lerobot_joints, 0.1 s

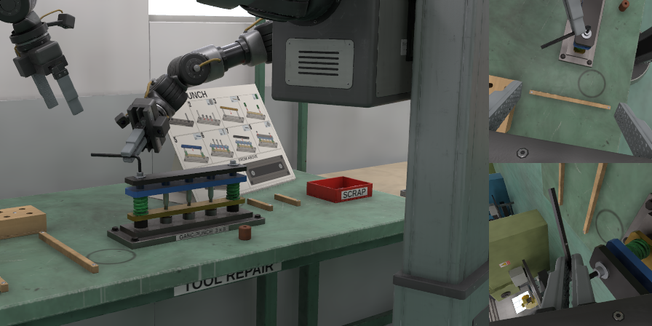R joints 76 13 -100 75 -27 31 145, 523 101 1034, -25 83 -50, 15 -47 -87, 5. L joints 105 37 -108 86 -68 33 35, 562 232 1143, -13 -38 -91, -95 32 0, 110. Torso joints 872. Base. Camera -500 1135 1293, 57 -80 -19, -81 -58 1
{"right_j1.pos": 75.9, "right_j2.pos": 12.6, "right_j3.pos": -100.4, "right_j4.pos": 74.8, "right_j5.pos": -27.0, "right_j6.pos": 31.0, "right_j7.pos": 144.8, "right_grip.pos": 5, "left_j1.pos": 105.0, "left_j2.pos": 36.5, "left_j3.pos": -107.9, "left_j4.pos": 85.8, "left_j5.pos": -68.3, "left_j6.pos": 33.0, "left_j7.pos": 35.2, "left_grip.pos": 100, "t1.pos": 872.5, "forward.pos": 0.0, "left.pos": 0.0, "turn_left.pos": 0.0}

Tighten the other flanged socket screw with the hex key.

{"right_j1.pos": 75.4, "right_j2.pos": 13.2, "right_j3.pos": -99.6, "right_j4.pos": 76.2, "right_j5.pos": -26.9, "right_j6.pos": 28.3, "right_j7.pos": 145.1, "right_grip.pos": 0, "left_j1.pos": 105.0, "left_j2.pos": 36.5, "left_j3.pos": -107.9, "left_j4.pos": 85.6, "left_j5.pos": -68.3, "left_j6.pos": 33.0, "left_j7.pos": 35.1, "left_grip.pos": 100, "t1.pos": 872.3, "forward.pos": -0.1, "left.pos": 0.0, "turn_left.pos": 0.0}
